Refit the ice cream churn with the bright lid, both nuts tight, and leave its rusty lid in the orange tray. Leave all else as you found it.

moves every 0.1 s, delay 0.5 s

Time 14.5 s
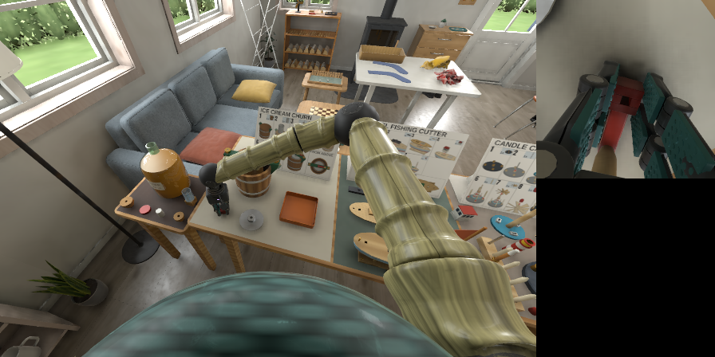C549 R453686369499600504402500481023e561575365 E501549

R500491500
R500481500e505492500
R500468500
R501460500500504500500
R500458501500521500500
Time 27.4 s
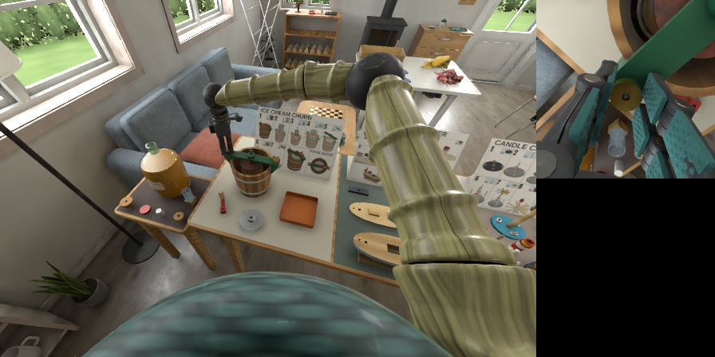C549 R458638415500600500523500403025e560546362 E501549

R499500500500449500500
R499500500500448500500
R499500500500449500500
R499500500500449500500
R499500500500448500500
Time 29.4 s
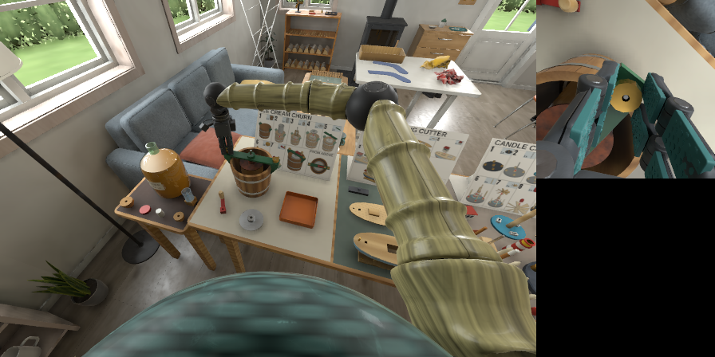C549 R458638415500600500478500598024e565562364 E501549

R499500500500448500500e502508500
R499500500500448500500
R499500500500449501500
R499500500500458501500
R499500500500478500500
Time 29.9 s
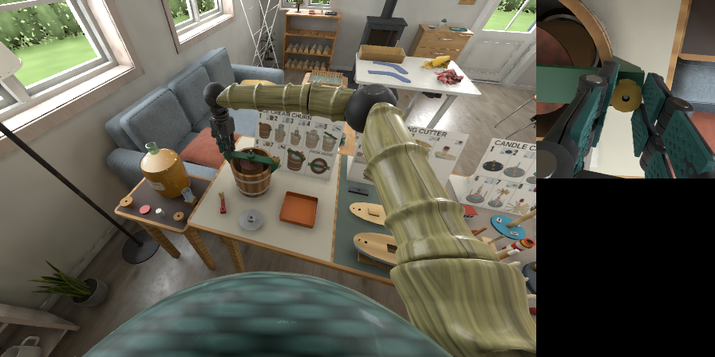C549 R458638415500600500405500531024e565564364 E501549

hold
hold
R499500500500500501514
hold
hold
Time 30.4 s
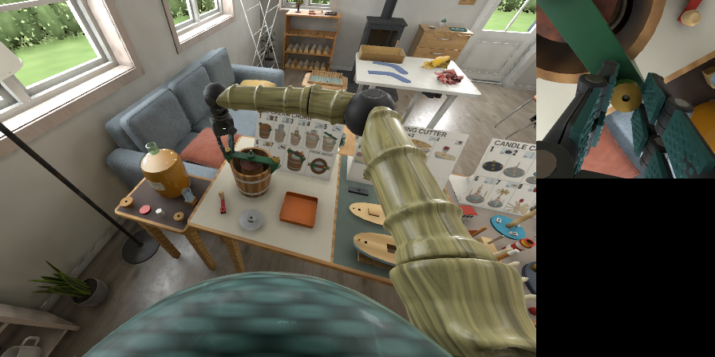C549 R458638415500600500414500449024e566566364 E501549

hold
R500499499500502500500
R500499499500519500500
R500500500500539500500
R500500500500548500500
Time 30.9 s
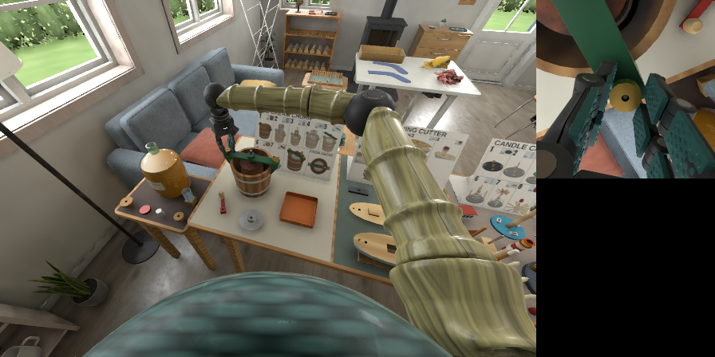C549 R458638415500600500415500447039e566566364 E501549

R500500500500550500500
R500500500500550500500e499498500
R500500500500550500500
R500500500500550500500
R500499500500550500500
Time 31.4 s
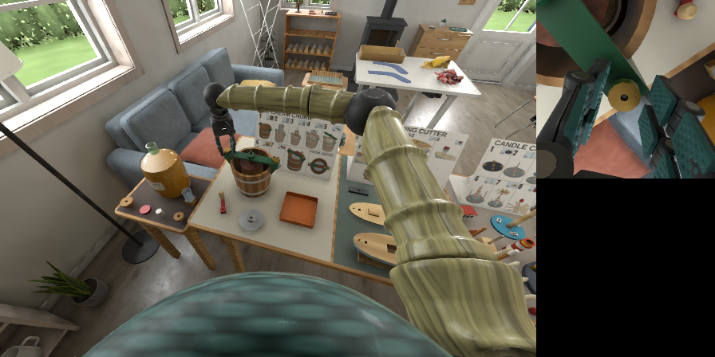C549 R458638415500600500402500483038e566565364 E501549

R500499499500550501500
R500500499500550501500
R500500500499550500500e498498500
R499500500499550500500
R499500500500550500500e493477498
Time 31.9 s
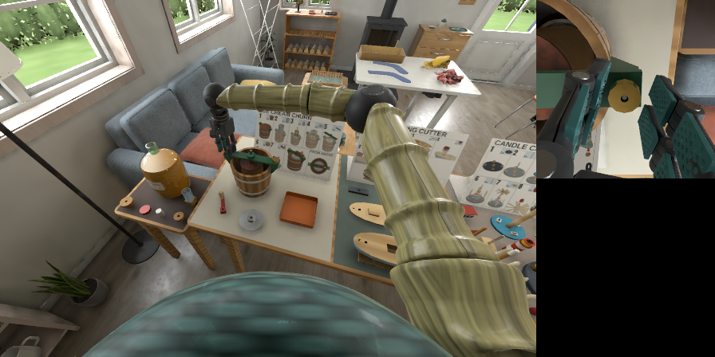C549 R458638415500600500428500569038e565563364 E501549

R500500499500551500500e485450494
R500498499500552500500e483449492
R500498500500553500500
R501500501500553500500
R501500501500552500500
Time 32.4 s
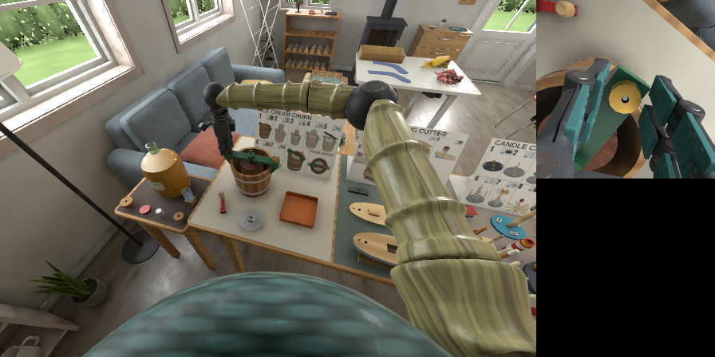C549 R458638415500600500513500599038e564557364 E501549

R500499499500552500500
R499498499500553500500
R500500500500553500500
R501501500500552500500
R500499500500552500500
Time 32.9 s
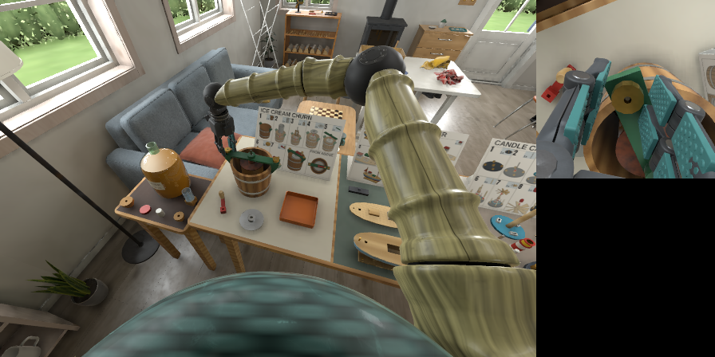C549 R458638415500600500590500544038e557541361 E501549

R500499499500553500500e488482494
R499499500500554500500
R499500500500548500500
R500500500500527500500
R500500500500508500500
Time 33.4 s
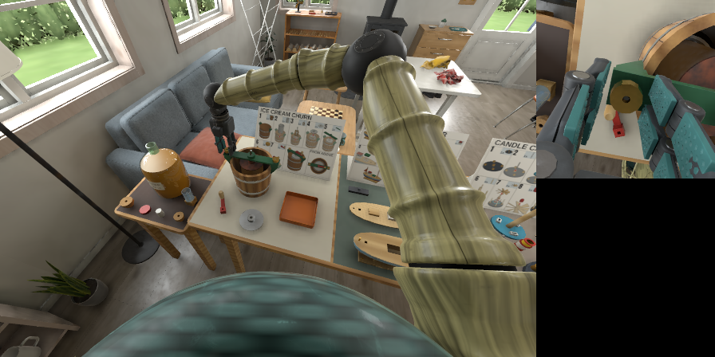C549 R458638415500600500586500449038e553534359 E501549

hold
R500499500
R500499499500500500462
hold
R500500500
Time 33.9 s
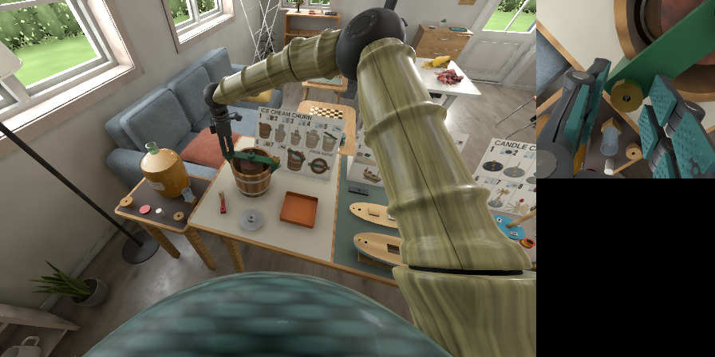C549 R458638415500600500529500404038e549528356 E501549

hold
R500500500500493500500
R500500500500472500500
R500500500500453500500
R500500500500447500500
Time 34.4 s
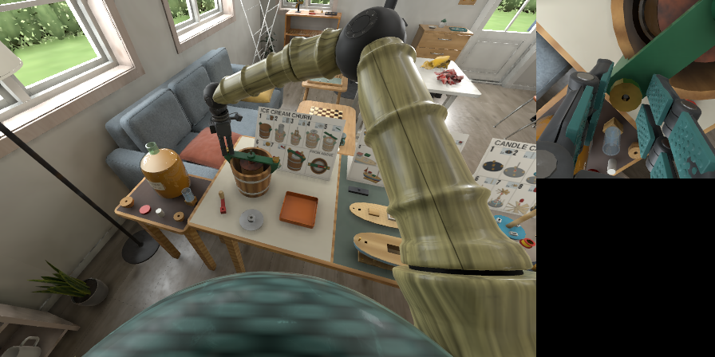C549 R458638415500600500529500404025e549527356 E501549

R500500500500447500500
R499500500500447500500
R499500500500446500500
R499500500500446500500
R499500500500447500500
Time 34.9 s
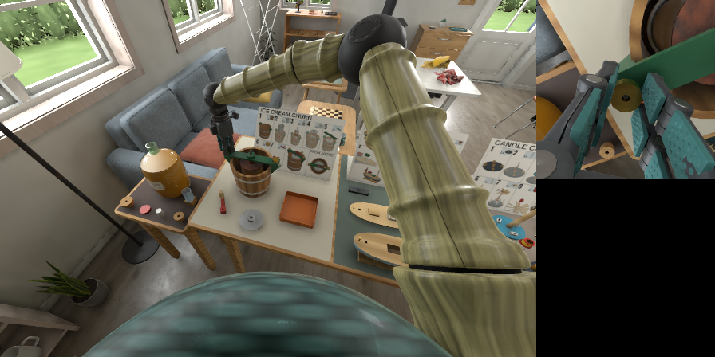C549 R458638415500600500570500428024e553533358 E501549

R499500500500447500500
R499500500500447500500
R499500500500447500500
R499500500500447500500e509518503
R499500500500448500500
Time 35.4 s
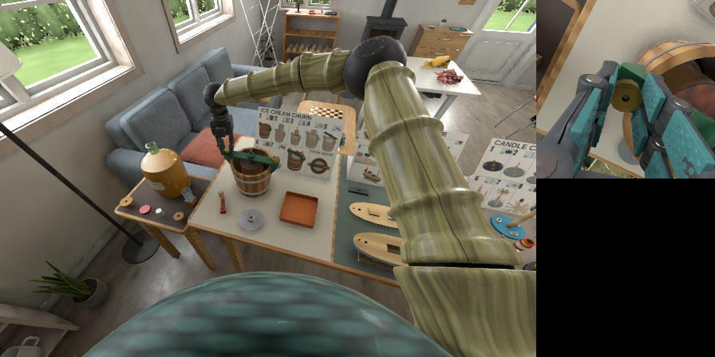C549 R458638415500600500599500510024e557539360 E501549

R499500500500449500500
R499500500500449500500
R499500500500449500500
R499500500500449500500
R499500500500449500500
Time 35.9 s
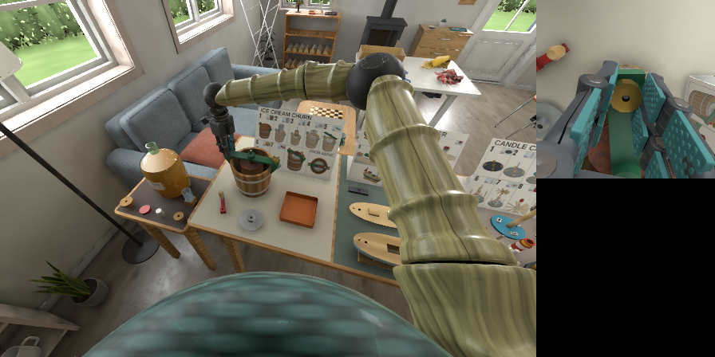C549 R458637415500600501537499593024e562549362 E501549

R499500500500449500500
R499500500500450500500
R499500500500450500500
R499500500500449500500
R499500500500449500500
